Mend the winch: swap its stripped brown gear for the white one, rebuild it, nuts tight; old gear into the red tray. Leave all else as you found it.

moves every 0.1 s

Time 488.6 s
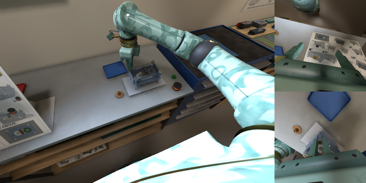C555 R484593348500600500531500595016e550558326 L387549271500600499406500465110e362516206 E479555

R501499500500561500500
R501499500500561500500
R501499500500561500500
R501499500500560500500
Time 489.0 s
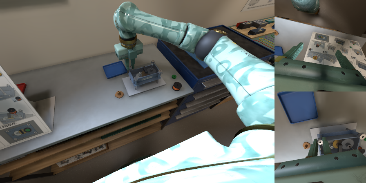C555 R484593348500600501594500535016e552550327 L387549271500600499406500465110e362516206 E479555

R501499500500560500500
R501499500500560500500
R501499500500560500500
R500499500500560500500
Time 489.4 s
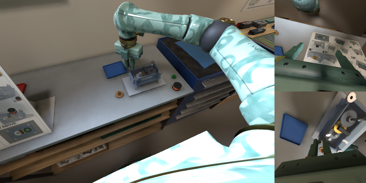C555 R484594348500600501591500460016e553543328 L387549271500600499406500465110e362516206 E479555

R500499500500560500500
R500499500500560501500
R500499500500560501500
R500499500500560500500
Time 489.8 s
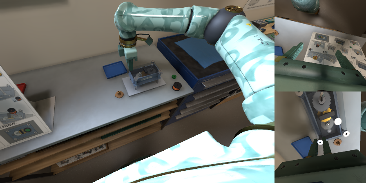C555 R484594348500600500515500401016e553537328 L387549271500600499406500465110e362516206 E479555

R500499500500560500500
R500499500500560500500
R500499500500560500500
R500499500500561500500
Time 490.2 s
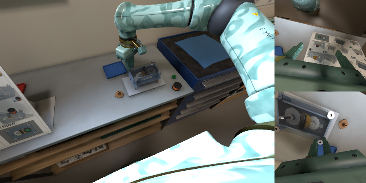C555 R484594348500600500433500426016e552530327 L387549271500600499406500465110e362516206 E479555

R500499500500561500500
R500499500501560500500
R500499500501560500500
R501499500500560500500
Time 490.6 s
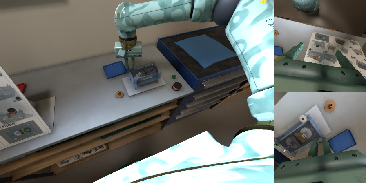C555 R484594347500600500400500507016e551523326 L387549271500600499406500465110e362516206 E479555

R501499500500560501500
R501499500501560500500
R500499500501556500500
R500499500500535500500
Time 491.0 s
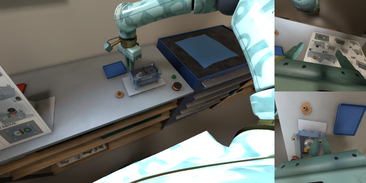C555 R484594347500600500437500578016e548516325 L387549271500600499406500465110e362516206 E479555

R501499500500513500500
hold
hold
R501499500500474500510
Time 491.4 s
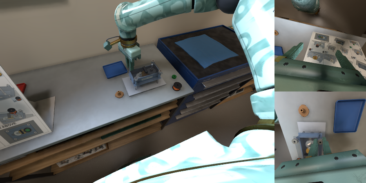C555 R484594347500600500438500579016e548515324 L387549271500600499406500465110e362516206 E479555

R500499500500449500509
R500499500500440500500
R500500499500440500500
R500500499501440500500
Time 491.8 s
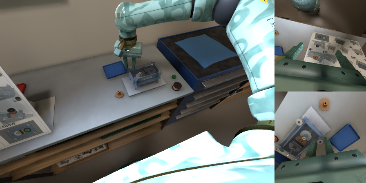C555 R484594347500600500400500502025e551522326 L387549271500600499406500465110e362516206 E479555

R501500499500440500500
R501500499500440499500
R500500500500440499500
R500500500500440500500
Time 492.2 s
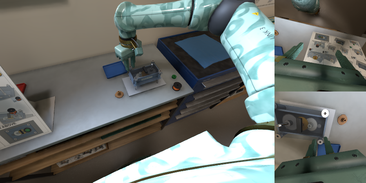C555 R484594348500600500435500424025e553530327 L387549271500600499406500465110e362516206 E479555

R500500500500440500500
R501500499500440500500
R500500499501440500500
R500500499501440500500
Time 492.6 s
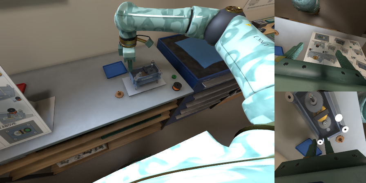C555 R484594348500600500519500402025e554537328 L387549271500600499406500465110e362516206 E479555

R500499500500440499500
R500499500500440499500
R500500499500440500500
R500500499500440500500
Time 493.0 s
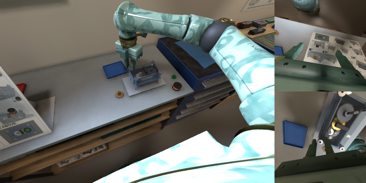C555 R484594348500600500588500453025e553543328 L387549271500600499406500465110e362516206 E479555

R500500500500440500500
R500500500501440500500
R500500499501440500500
R501499499500441500500
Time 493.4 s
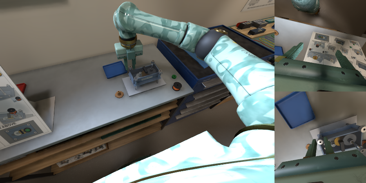C555 R484593348500600501592500539025e552550327 L387549271500600499406500465110e362516206 E479555

R501499500500440500500
R500500500500440500500
R500500499501440499500
R500500499501440499500
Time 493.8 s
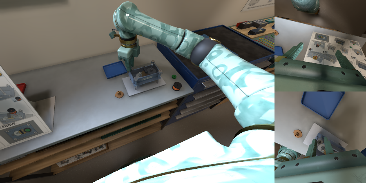C555 R484593348500600501527499596025e551556326 L387549271500600499406500465110e362516206 E479555

R500500500500444500500
R500500500500465500500
R500500499500487500500
hold
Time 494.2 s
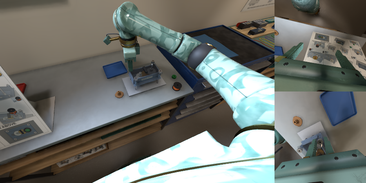C555 R484594348500600501485499599025e549560325 L387549271500600499406500465110e362516206 E479555

hold
R501499500500525500484e502495502
R501499500500550500500
R500499500500560500500
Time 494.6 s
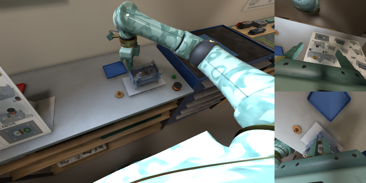C555 R484593348500600501530499595016e550558326 L387549270500600499406500465110e362515206 E479555

R500499500500561500500
R500499500500561500500
R501499500500560500500
R501499500500560500500
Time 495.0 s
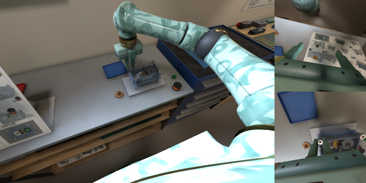C555 R484593348500600500593500536016e552550327 L387549271500600499406500465110e362515206 E479555

R500499499500560500500
R500499499500560500500e502488501
R500499499500560500500
R500499499500560500500
